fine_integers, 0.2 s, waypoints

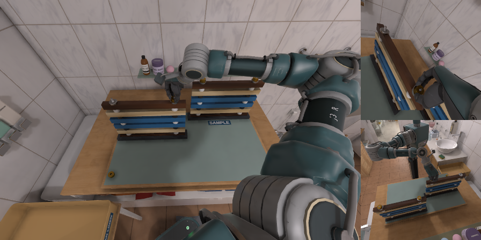R 504 -255 1145, 1 0 -100, 100 0 1, 17, tips 15 30 124, 24 61 125, 7 65 125, -10 40 63, -21 39 57. Base. Head -32 50. Camera 118 -47 1519, 55 -34 -76, -53 -85 0
50387,-25468,114484,22188,22126,70,1730,1481,3034,12393,2406,6051,12497,666,6477,12508,-957,3978,6308,-2096,3917,5713,0,0,0,-5587,8655

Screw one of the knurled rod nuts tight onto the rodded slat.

50457,-25309,114513,26083,17376,37,127,1781,5834,11293,2106,4651,11997,566,4976,11808,-957,3978,6008,-2040,4019,5532,-2,-1,2,-5584,8655
